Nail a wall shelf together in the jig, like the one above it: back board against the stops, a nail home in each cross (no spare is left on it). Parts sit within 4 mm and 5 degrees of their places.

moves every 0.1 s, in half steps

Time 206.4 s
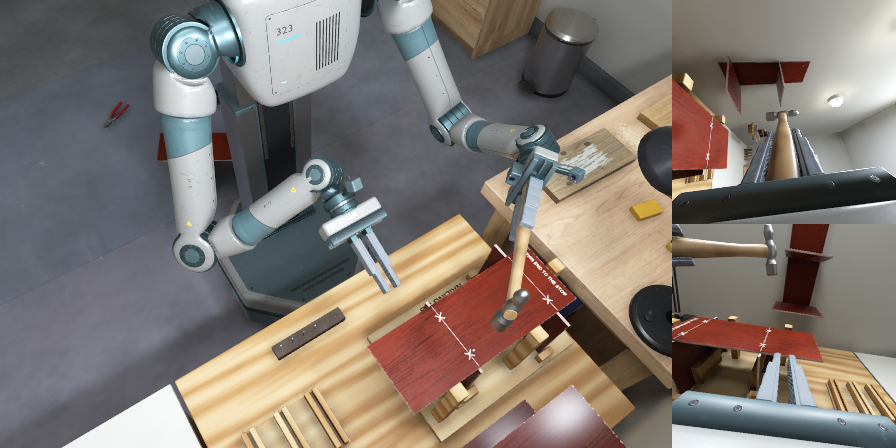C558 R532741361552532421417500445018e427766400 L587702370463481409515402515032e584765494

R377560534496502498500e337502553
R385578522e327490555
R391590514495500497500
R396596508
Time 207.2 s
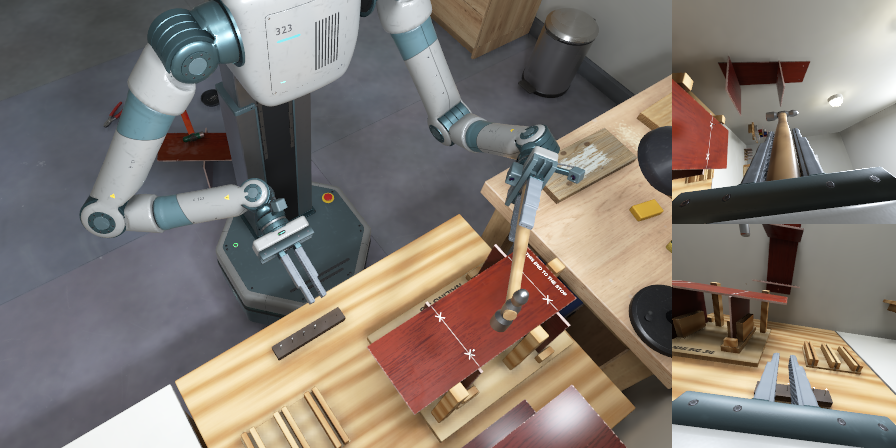C558 R496770366553527419416500445018e376757417 L587702370463481409515402515032e584765494

R464604496498500499500
R487584496
R496556498
R500528500
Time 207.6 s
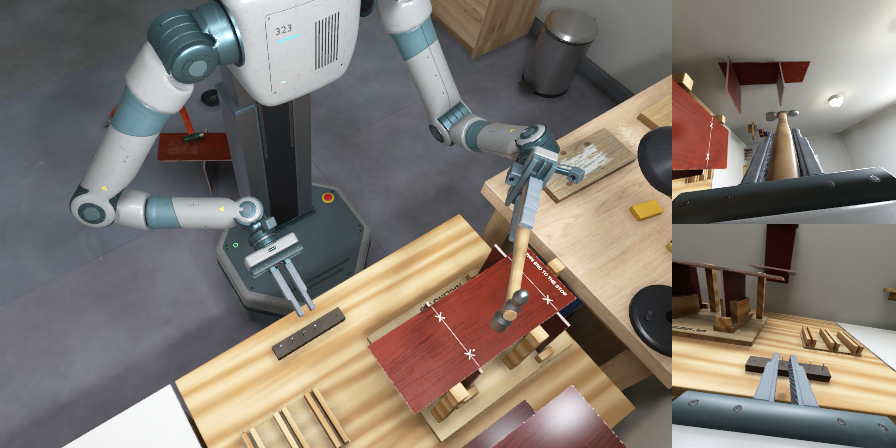C558 R492785365553526419416500445018e372756422 L587702370463481409515402515032e584765494

R499510502
hold
hold
L493500505492500498500
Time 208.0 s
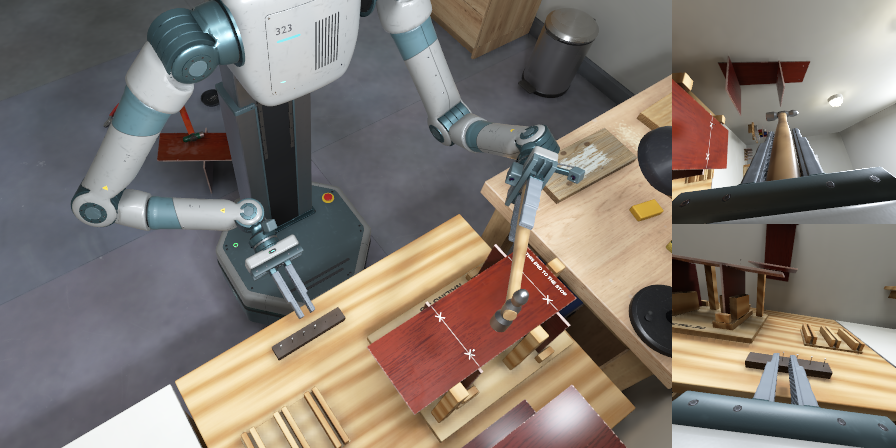C558 R492787365553527419416500445018e372756422 L587702370463481409515402515032e584765494

L485506508489498495500
L474516512482496487500
L468520516480494482500
L468520516481494480500
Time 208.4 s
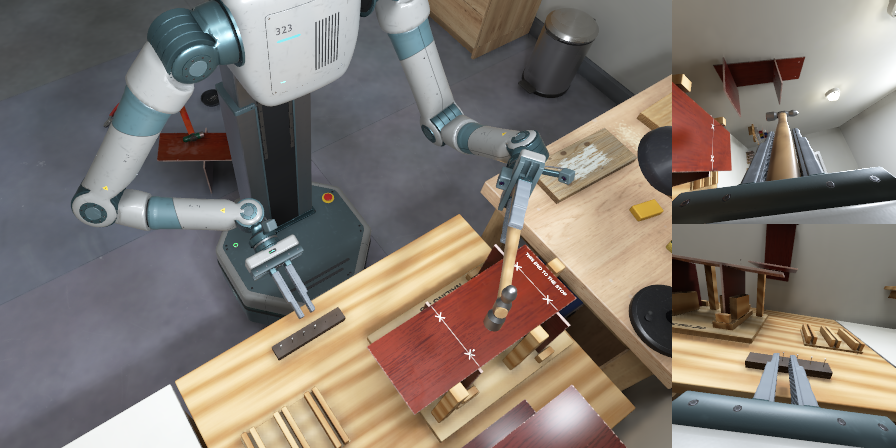C558 R492787365553527419416500445018e372756422 L583705372464477410506403522032e579768496

L478540509491496482500
L503664495534500474500e520500547
L524760487568502473500e550486557
L512612497529500490500e524494529
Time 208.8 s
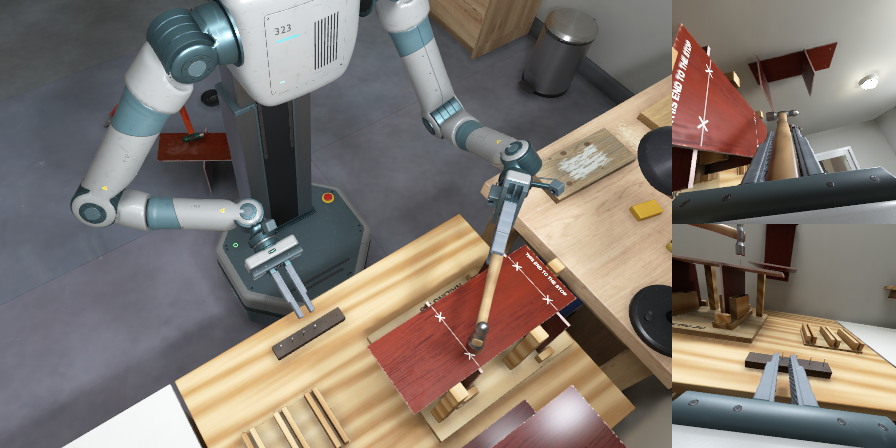C558 R492787365553527419416500445018e372756422 L584731370462501407491400503033e581769503

L491398514465500512500e471510477
L491460505494496504500e497500492
L511594496531500486500e532486513
L504560500513500495500e508498511
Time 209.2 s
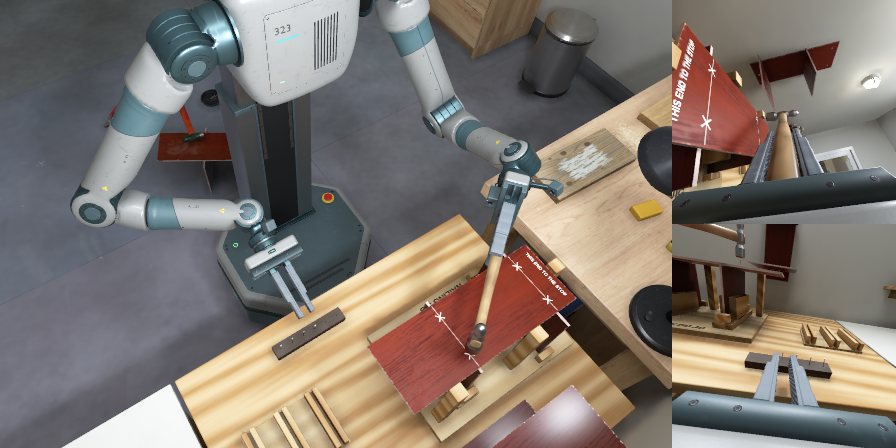C558 R491787365553527419416500445018e372756422 L583732370462501407491400503033e581769504

L491390514463500513500e469510472
L496458505493498505500e495500491
L512594497532500489500e530486512
L506560501515500496500e507498512
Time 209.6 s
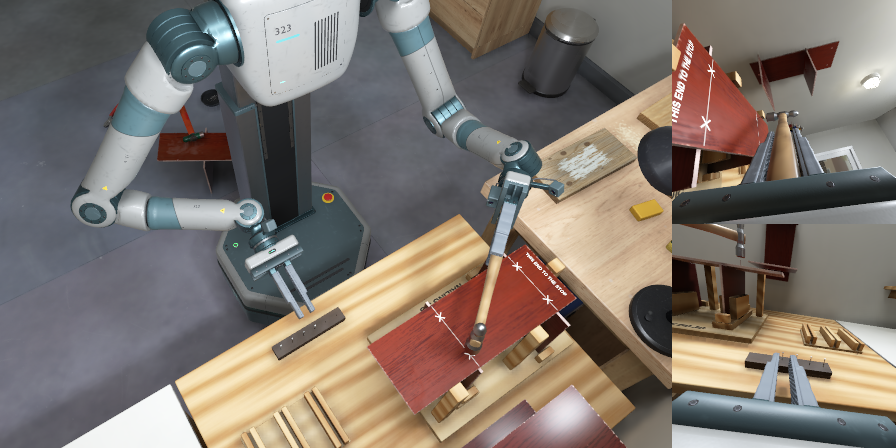C558 R492787365553527419416500445018e372756422 L583732370462501407491400502033e582768504

L491390514463500513500e468512474
L495458506493498505500e493502492
L512592497528500489500e525488512
L504560500514500498500e505500513
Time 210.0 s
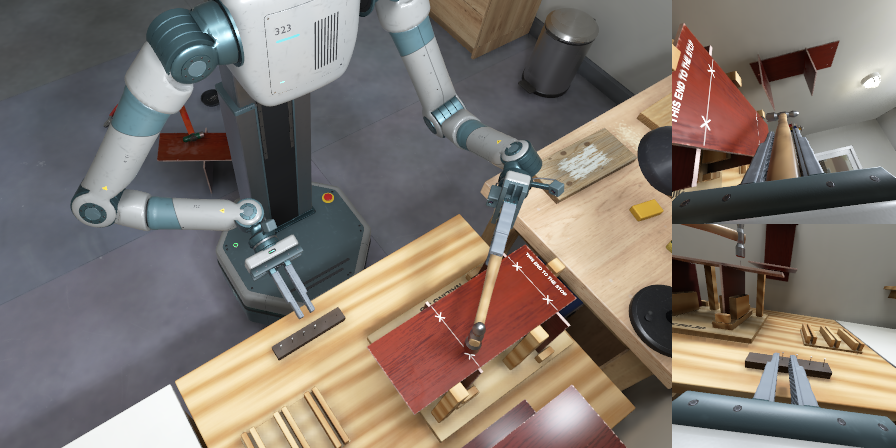C558 R492787365553527419416500445018e372756422 L583732370462502408491400502033e582768504

L491390514463500513500e468510474
L496456505493496505500e493502492
L514594498528500489500e524488514
L506562501512500497500e505500513
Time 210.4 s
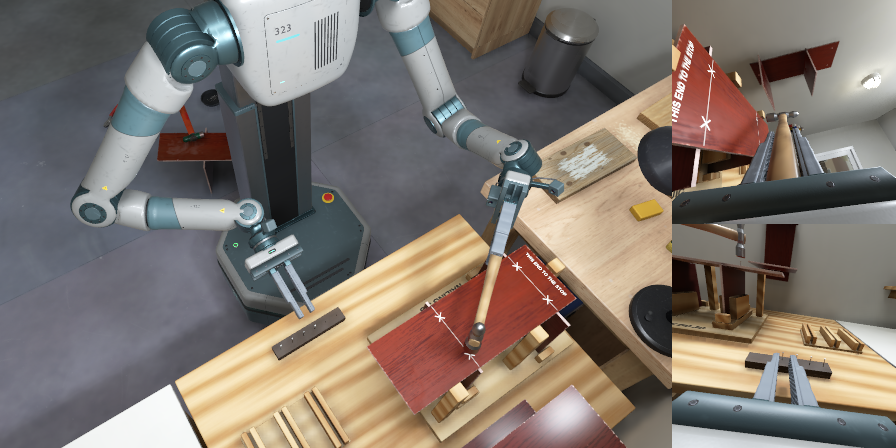C558 R492787365553527419416500445018e372756422 L583732370462502407491400502033e582768504

L491390514463500513500e468512474
L494456504490498506500e494502490
L511594496532500489500e527488513
L504562500515500496500e507498512
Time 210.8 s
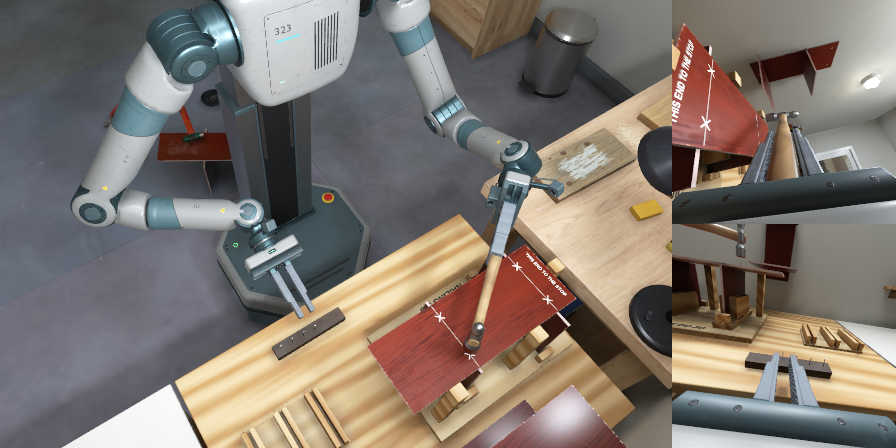C558 R492787365553527419416500445018e372756422 L583732370462502407491400501033e582768504

L488364516455500514500e461512466
L477300520443498521500e453514451
L482338518e465508457
Le477506482
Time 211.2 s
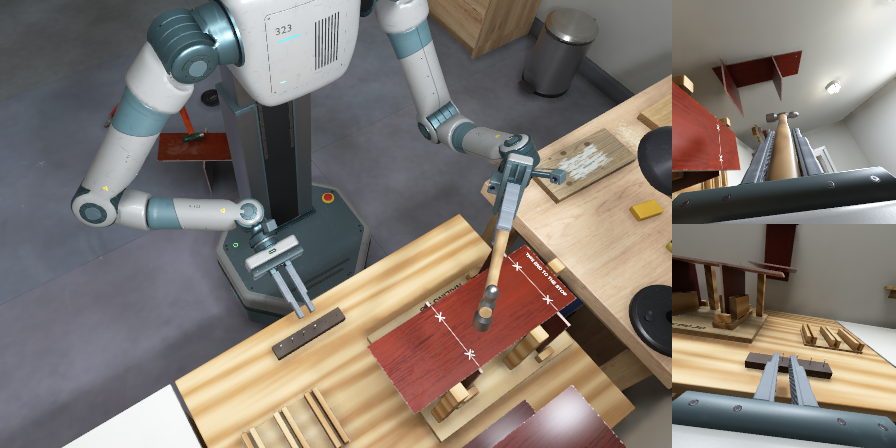C558 R492787365553527419416500445018e372756422 L580708372463477410499403525032e577770499

hold
hold
L501494503
L499496502
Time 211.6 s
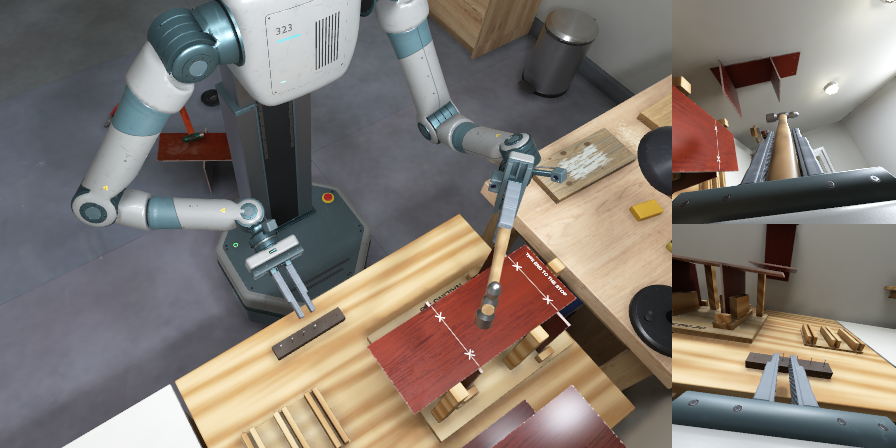C558 R492787365553527419416500445018e372756422 L581708373463476410499403526032e577770499

L504498502
L506502501494500504500
L511504501
L517586493520498494500e512500521
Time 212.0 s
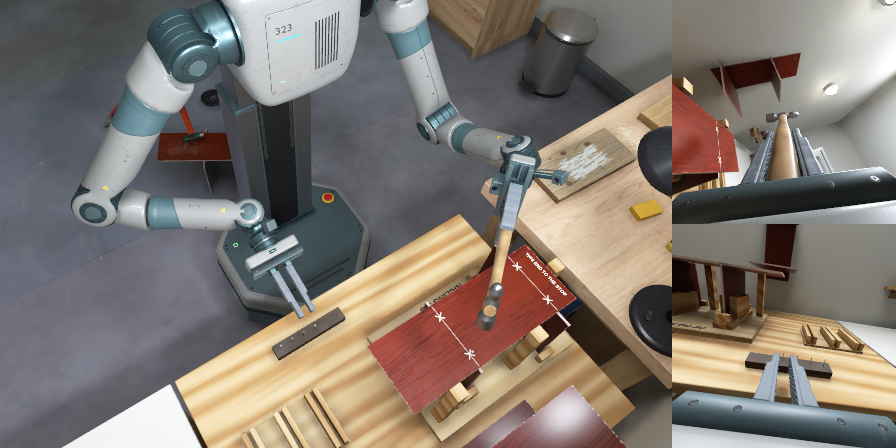C558 R492787365553527419416500445018e372756422 L582709372464475410500404526032e577770499

L529732481564500478500e550484548
L524708487558500481500e545486546
L501484507489500504500e489504495
L489406513472498511500e473512483
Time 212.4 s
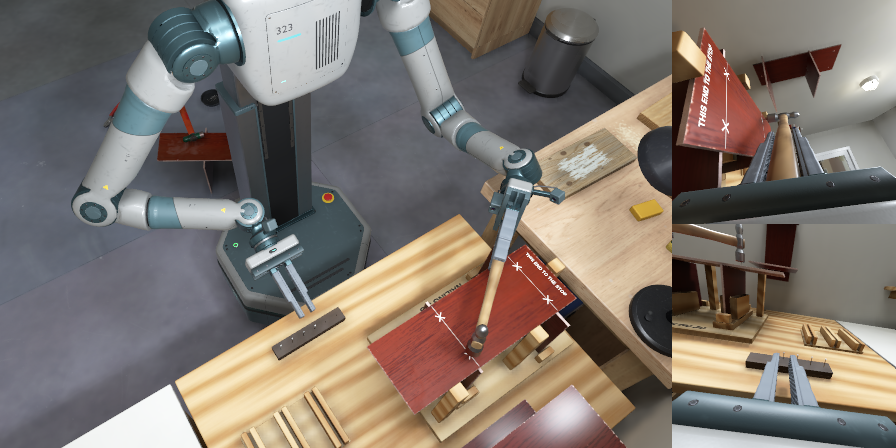C558 R492787366553527419416500445018e372756422 L585729370463494407495400508032e580769504

L503540499522498491500e522490504
L510602498529502490500
L497458507484502506500e484506488
L491404514472500513500
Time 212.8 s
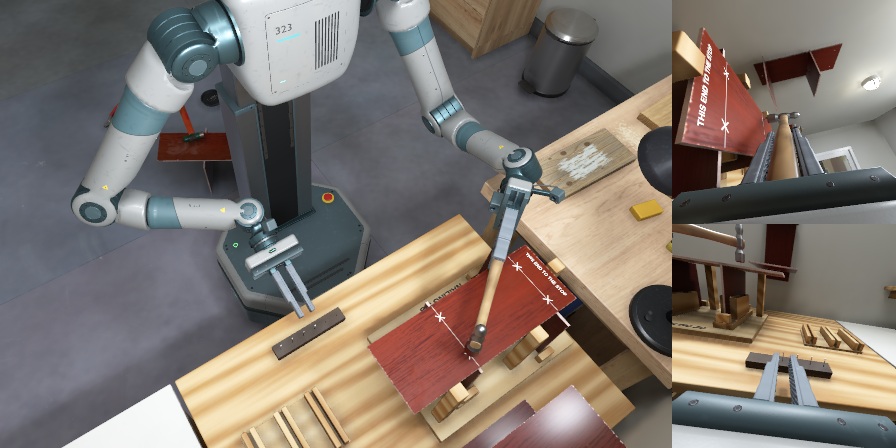C558 R492787366553527419416500445018e372756422 L585733370462497407494400506032e581769504

L504542497520498492500
L510604498529500490500
L497458507484500506500e481508489
L491402514472500513500e469512481
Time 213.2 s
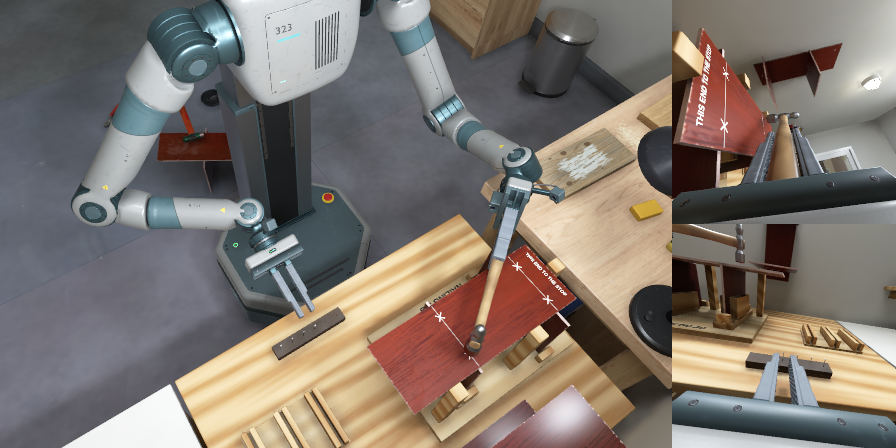C558 R492787366553527419416500445018e372756422 L584729370463495407494400507032e581769505

L505542498519498493500e516492503
L512606497528500492500
L497462507483500507500e480510490
L492402512472498513500
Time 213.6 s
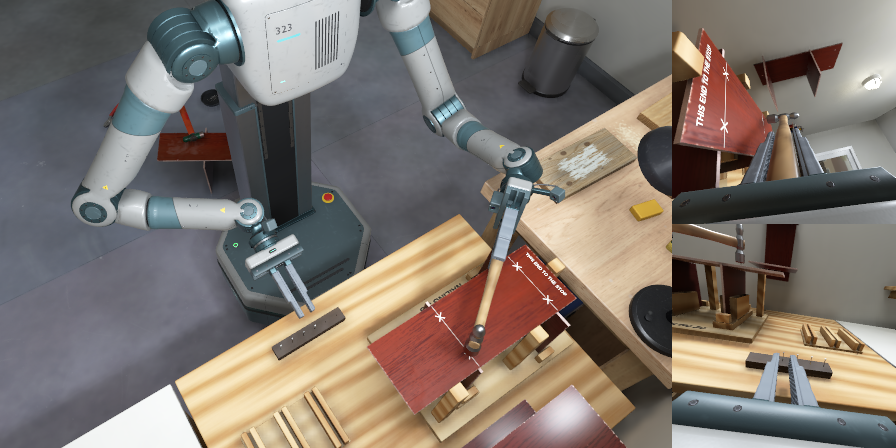C558 R492787366553527419416500445018e372756422 L584729370463495407494400508032e581769505

L505542498519498493500
L512606497528500492500
L497460507483500507500e478508490
L489402513472500513500
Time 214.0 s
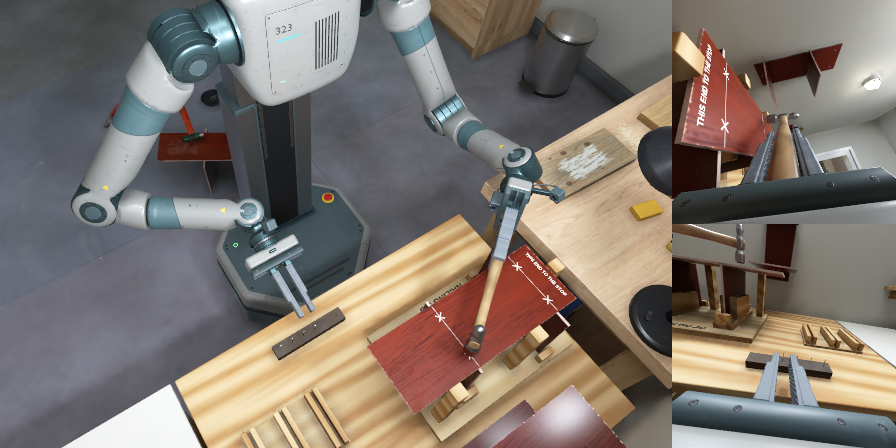C558 R492787366553527419416500445018e372756422 L584729370463495407494400508032e582769505

L504542497519498493500e516492503
L512606497529500490500e519492520
L497460507483500507500e478510490
L492402512472500513500
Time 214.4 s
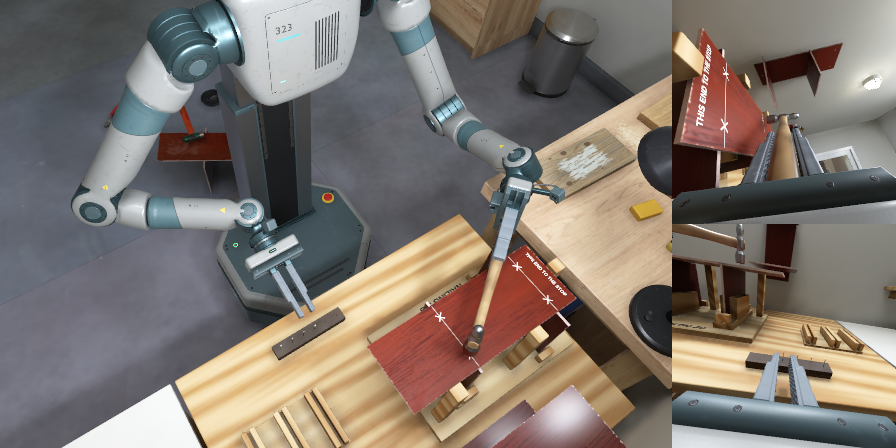C558 R492787366553527419416500445018e372756422 L584729370463495407494400508032e582769505

L505542498519498493500
L512606497528500492500
L497460507483500507500e478510490
L482318520448498521500e445520453
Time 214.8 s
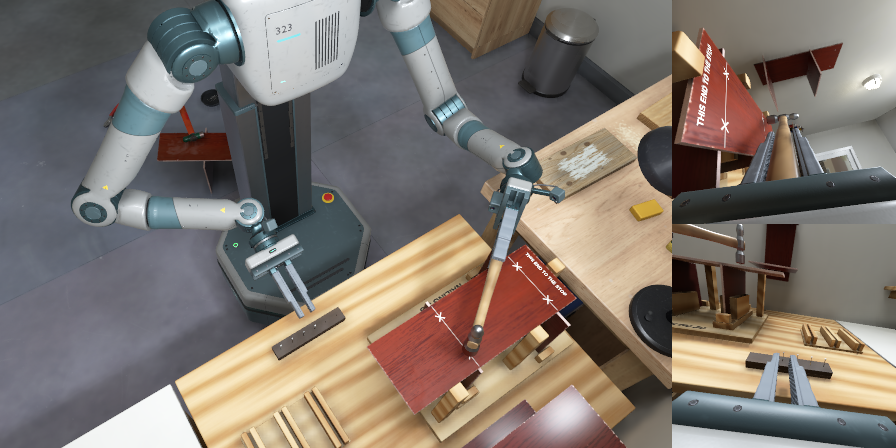C558 R492787366553527419416500445018e372756422 L584728370463494407494401508032e582768505

L482308520452498517500e458512453
L490396517e469510472
L498468508488500506500e483506490
Le489504495
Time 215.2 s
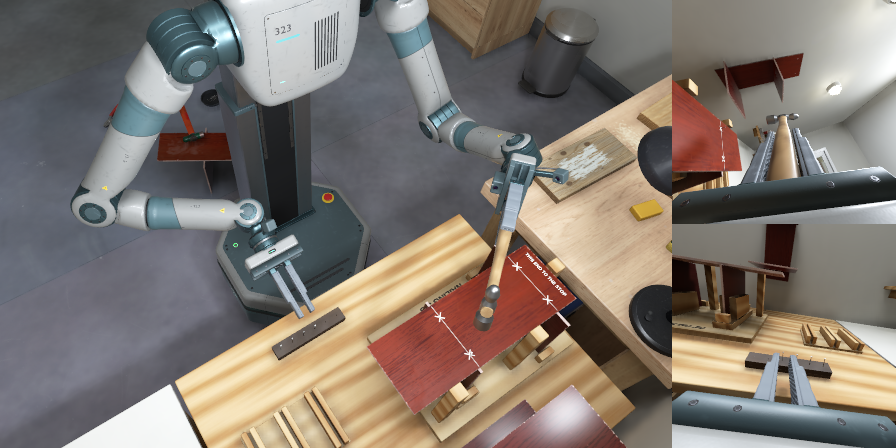C558 R492787365553527419416500445018e372756422 L583709372464478409499403524032e578769500

L501494503492500503500
hold
L496496503491500505500
hold
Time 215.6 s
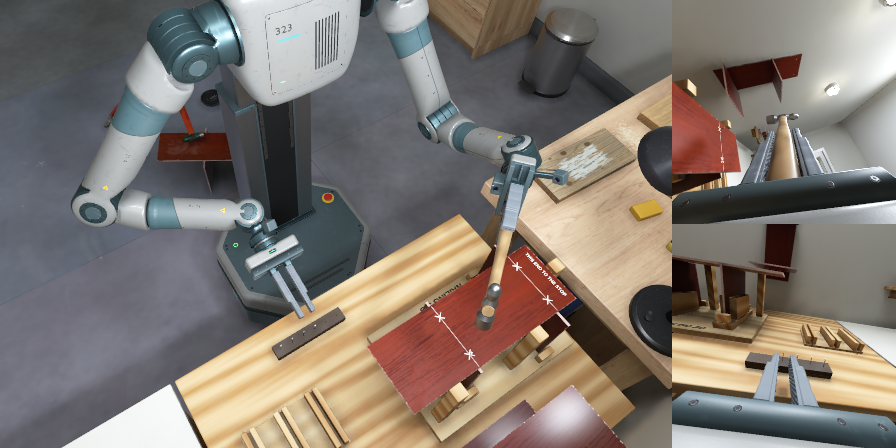C558 R492787365553527419416500445018e372756422 L583709372464476410500403526032e577770500

hold
hold
L504496502
L507498499
L510498498496502503500
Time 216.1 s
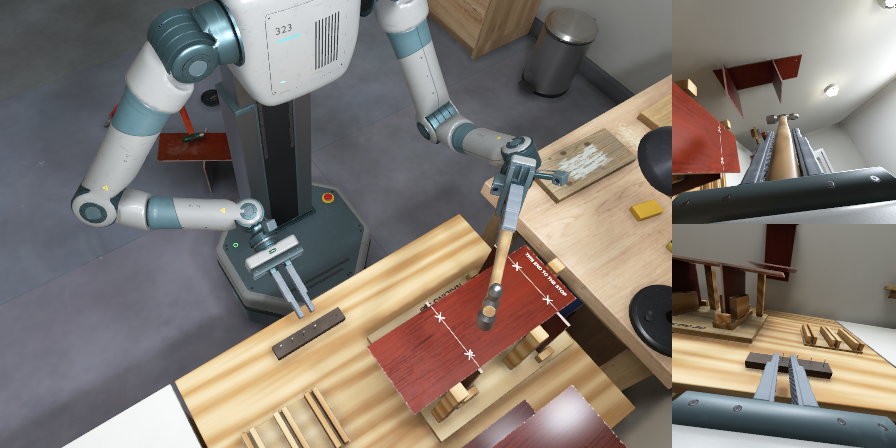C558 R492787365553527419416500445018e372756422 L583710372464476410500403526032e577770499

L512524494504502500500
L518654486543502485500
L522754482571500472500
L511612496528500489500e528492529
